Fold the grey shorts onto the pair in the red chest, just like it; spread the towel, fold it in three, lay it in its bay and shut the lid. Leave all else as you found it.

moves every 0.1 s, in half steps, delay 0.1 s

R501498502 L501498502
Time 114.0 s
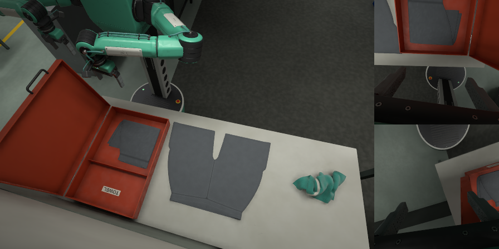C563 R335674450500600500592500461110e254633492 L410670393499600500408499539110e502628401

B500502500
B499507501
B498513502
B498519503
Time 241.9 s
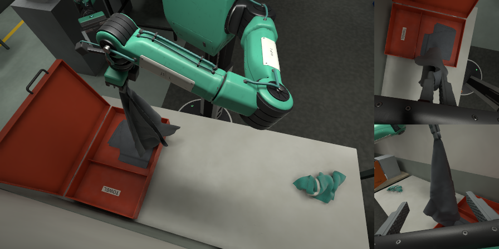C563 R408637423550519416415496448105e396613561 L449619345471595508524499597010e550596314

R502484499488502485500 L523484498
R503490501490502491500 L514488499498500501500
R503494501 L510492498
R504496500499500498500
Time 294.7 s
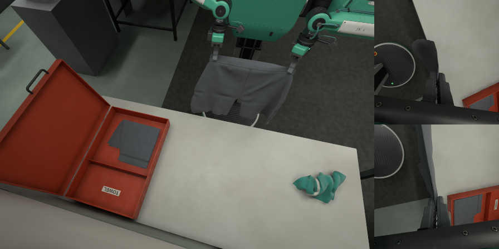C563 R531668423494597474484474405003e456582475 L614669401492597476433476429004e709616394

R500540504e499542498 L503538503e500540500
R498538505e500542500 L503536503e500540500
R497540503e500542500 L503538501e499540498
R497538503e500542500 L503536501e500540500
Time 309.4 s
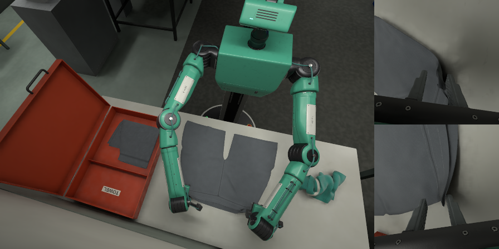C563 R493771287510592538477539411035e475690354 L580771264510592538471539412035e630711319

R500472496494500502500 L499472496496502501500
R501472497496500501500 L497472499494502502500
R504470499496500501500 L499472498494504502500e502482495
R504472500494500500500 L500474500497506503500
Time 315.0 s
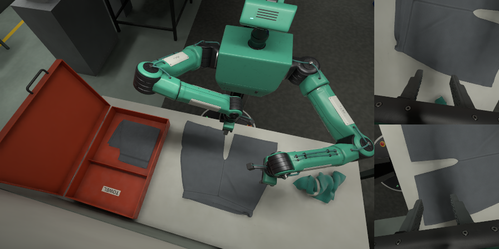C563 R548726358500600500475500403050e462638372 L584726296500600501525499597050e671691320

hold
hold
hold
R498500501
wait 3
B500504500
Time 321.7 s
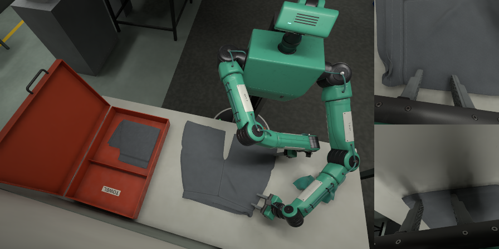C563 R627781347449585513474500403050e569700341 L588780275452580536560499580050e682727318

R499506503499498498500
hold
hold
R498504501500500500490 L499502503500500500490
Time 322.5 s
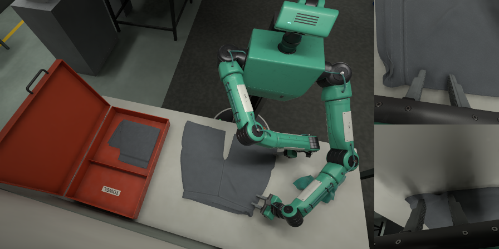C563 R627781347449585513475500403040e569700341 L588781275452580536560500580040e682727318

hold
hold
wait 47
R496504501500500500490 L499502503499500498490
hold
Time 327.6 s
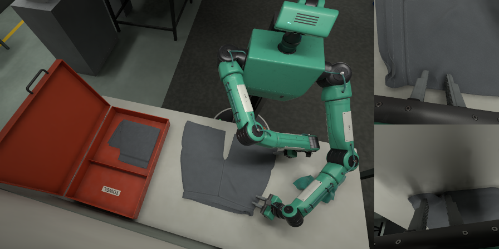C563 R627781347449585513475500403030e569700341 L588781275451580536560500580031e682727319

hold
R499506503499500498497 L501502502500500500497
hold
hold
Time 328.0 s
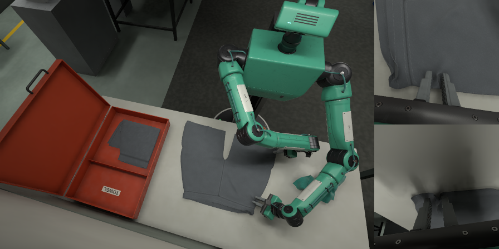C563 R627781347449585513475500403019e569700341 L588781275452580536560500580019e682727318

R498504501500500500491 L499502503499500498492
hold
hold
R499506503499500498494 L498500501500500500494
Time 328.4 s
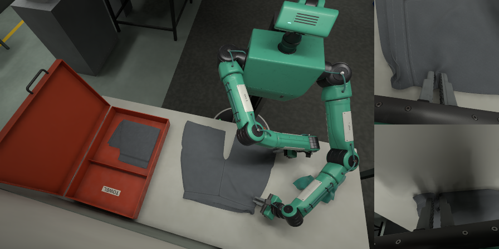C563 R627781347448585513475500403012e569700341 L588781275452580536560500580012e682727318

R499506503499500498494 L498500501500500500494
hold
hold
hold
R500504504499500498490 L499502498498498501490
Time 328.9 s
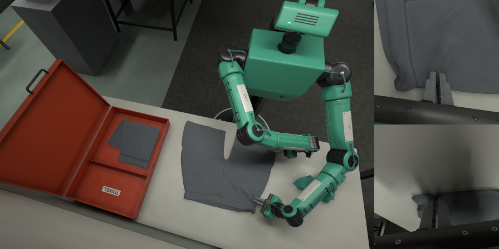C563 R627781346448585513475499403005e569700341 L588781275452580537560499580005e682727318

hold
hold
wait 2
R498500507501500497500 L497498499497500497500
R497494508500500496500 L497494499496500495500
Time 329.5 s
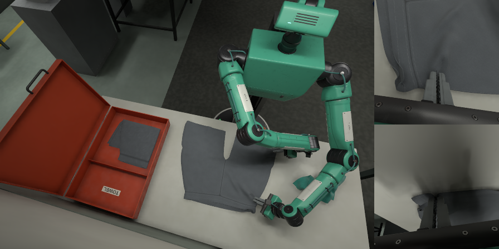C563 R627781346448585512475499403004e569700341 L588781275452580536560499580004e682727319

R496486506499500492500 L496490500493498494500
R494480507500500489500 L496484500493496494500
R493472509499500487500 L494478500493496492500
R489468511499500487500 L492474501489496489500
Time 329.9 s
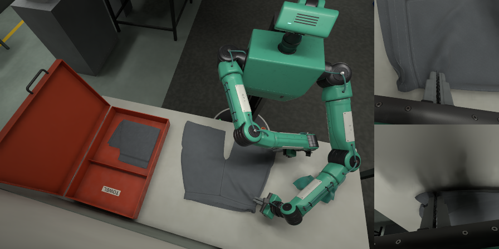C563 R626778346453588511475499403003e565698340 L587779276456583533558499581004e683726318

R487466510499500486500 L490474502489496489500
R487466510499500486500 L490474502489496489500
R484466508497500486500 L488474503489496489500
R482466509497500488500 L488476503491498488500
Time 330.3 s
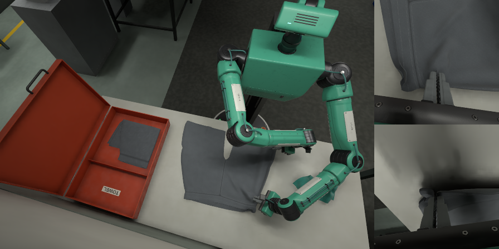C563 R622770347463593508475499403003e554692337 L585774276463589525556499583004e682721315

R482468509499500487500 L488476503491498488500
R480468510499500486500 L486476501489496489500
R480468510498500484500 L486476503489496487500
R478468511498500484500 L486476503490496485500e477470485
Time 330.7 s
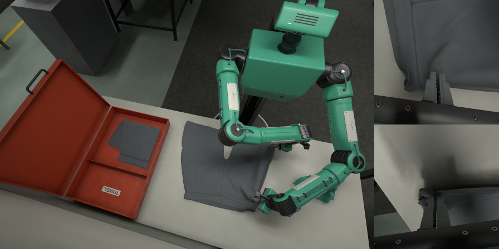C563 R618764348473596506475499403003e543688337 L583770277472594519554499584004e679717313

R477468511497500482500 L484476504489494483500
R476468509496500480500 L484476504488494481500
R474468510496500480500 L484476504488496479500
R473470513495500483500 L483476505488496481500
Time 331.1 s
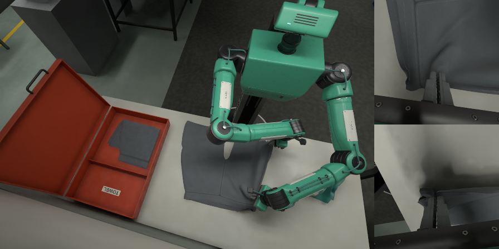C563 R614758349485599503475499403003e533686338 L581766277483598512551498586004e675712311

R470470512495500483500 L481478505486494482500
R468470512496500480500 L479478506486494482500
R466470511496500480500 L479476506488494479500
R464470512496500480500 L476476505488494479500
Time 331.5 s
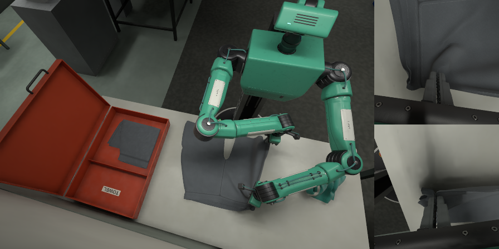C563 R606751351501600499475499403003e514684343 L576761279499600502547498588004e664706309

R464472512495500483500 L477478507488494481500
R464474512495500483500 L477478507488496481500
R468476512498500484500 L481480505489496483500
R474480510497500486500 L483482505490496487500
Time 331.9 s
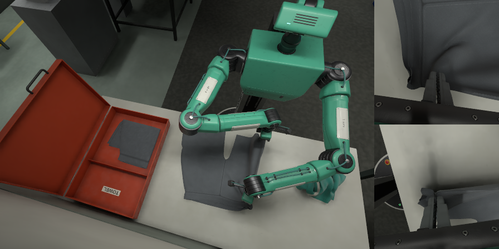C563 R598745353515599496475500403003e498684350 L571757280513599495543499590004e653701309

R481484507498500490500 L487486505494496490500
R487490505500498494500 L493492505495498493500
R495494504 L497494503497500497500
hold
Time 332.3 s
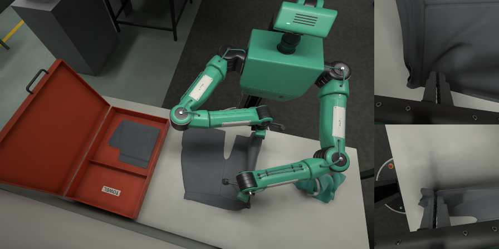C563 R594743354520598495475500403003e491684354 L569755281519598492542500591004e649699310

hold
R501498502
L502498499
B500497500
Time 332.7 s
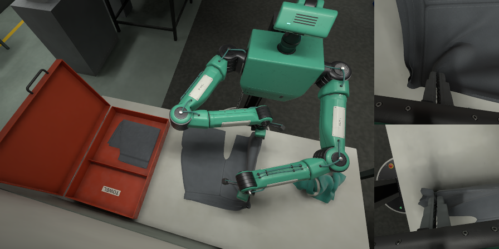C563 R594743354520598495475500403003e491684355 L569755280519598492542500591004e649699309

B500489500
B500477500
R495500504499500498500 B500464500
B500454499
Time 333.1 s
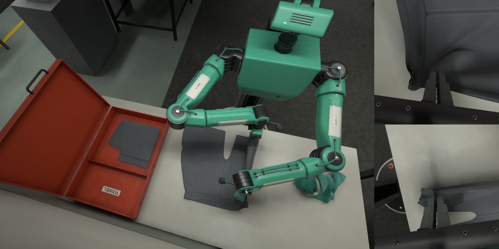C563 R589743355520598495475500403003e486684356 L563755282519598492542500591004e644699311

B500446499
R500498504 L499498503 B500441500
B499438500
B499439499
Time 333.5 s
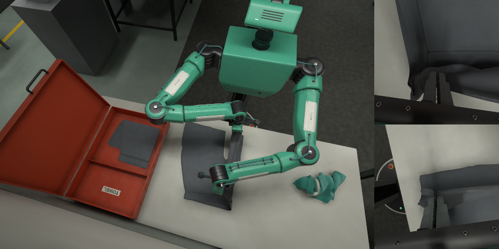C563 R564743362521598494475500403003e464684362 L538755288519598492542500591004e621699316

B500443499
B500449499
B500457500
B500468500
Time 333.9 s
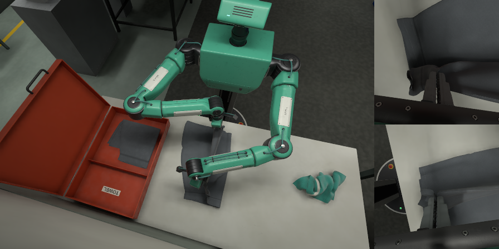C563 R540743368521598494475500403003e439684369 L514755295519598491542500591004e597699323

B500481500
hold
hold
hold
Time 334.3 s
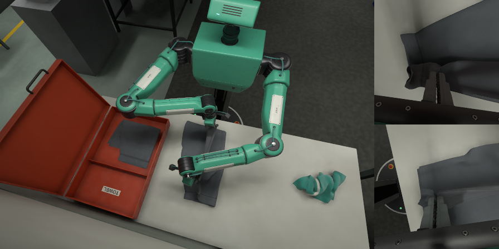C563 R534743370521598494475499403003e431684371 L508755296519598491542500591004e588699325

R499498503
hold
hold
hold
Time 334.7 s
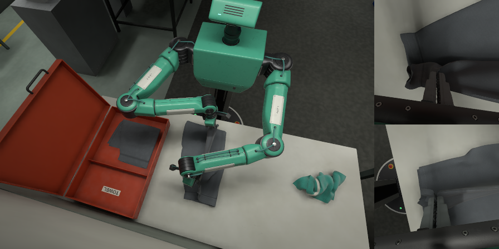C563 R534743370521598494475500403003e430684371 L508755297519598492542500591004e588699325

hold
L503498501
L503498501 B500499500
L507498502 B500497500
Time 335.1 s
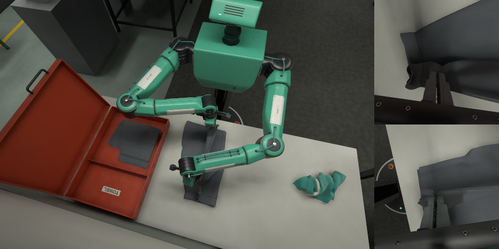C563 R534743370521598494475500403003e430684371 L508755296519598492542500591004e588699325

L511498500 B500495500
L513498499 B500493500
L516498498 B500491500
L520498496 B500489501
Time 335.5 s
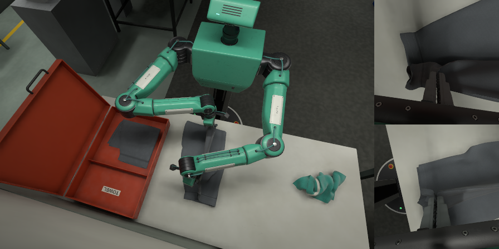C563 R531743370521598494475500403003e428684372 L508755297519598491542500591004e588699325

L524498495 B500488501
L525498497 B501487501
L528498495 B501485500
L529498493 B500484500
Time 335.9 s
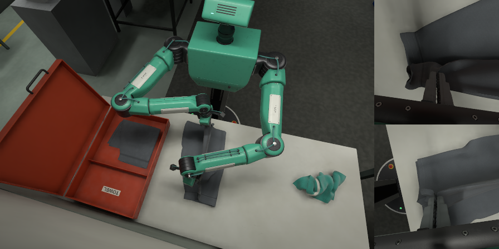C563 R526743371521598494475500403003e422684373 L508755296519598491542500591004e588699326

L528498495 B500485501
L528498495 B500485501
L528498495 B500485501
L528498494 B501485501
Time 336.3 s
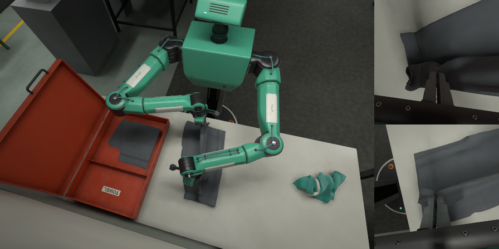C563 R520743373521598494475499403003e417684374 L508755297519598491542500591004e588700327

L524498495500502500500 B501486500
L522500496 B500488500
L521498498 B500490501
L520498496 B500491501
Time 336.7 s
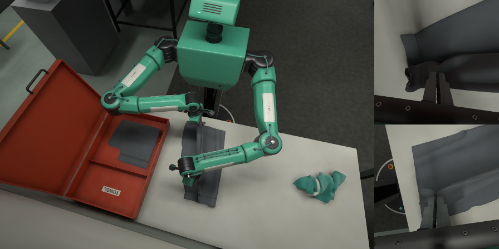C563 R514743374521598494475499403003e410684375 L508755297519598492542500591004e587700328

L516498496 B500493500
L508498499 B500495500
L504498500
hold
